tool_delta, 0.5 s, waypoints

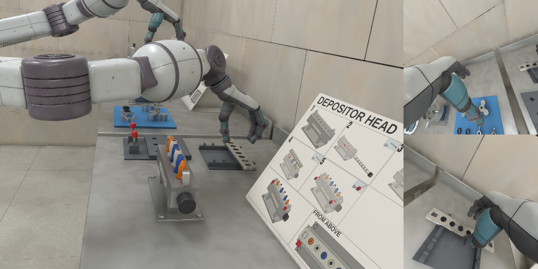R 145 325 1079, 5 100 2, 98 -6 19, 58, tips 21 19 153, 34 97 155, 9 97 154. L -125 101 1351, 0 100 0, -85 0 -53, 119, tips 21 13 152, 30 -130 154, 6 -130 154. Camera 399, 3 29 96, 100 -9 0

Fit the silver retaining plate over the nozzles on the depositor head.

R499496542499499500494t500503500i499496500m500497499 L500500500
